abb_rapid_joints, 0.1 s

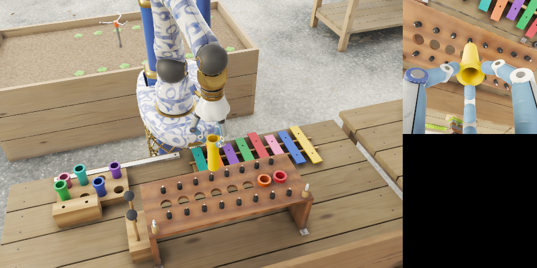R joints 26 8 36 105 -6 68 -69, 449 41 351, 0 0 -100, 16 99 0, 35, tips 0 -25 146, 22 14 146, -22 13 146. Torso joints 540. Base. Camera 1166 -155 1040, -72 17 -67, 25 97 -3
MoveAbsJ [26.4,8.5,35.9,104.9,-5.6,68.3,-69.3], vmax, fine, tool0;
g_MoveTo 34.8;
Set_thumb [0.0,-24.8,145.8];
Set_index [22.5,13.6,145.8];
Set_middle [-21.8,12.6,145.8];
Set_torso [539.7];
Set_base [0.0,0.0,0.0];

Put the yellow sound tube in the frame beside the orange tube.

MoveAbsJ [19.7,14.5,38.5,98.2,-9.5,70.4,-59.6], vmax, fine, tool0;
g_MoveTo 20.0;
Set_thumb [0.0,-10.3,139.5];
Set_index [3.2,2.9,136.2];
Set_middle [-3.5,1.9,136.7];
Set_base [0.0,-0.1,0.0];
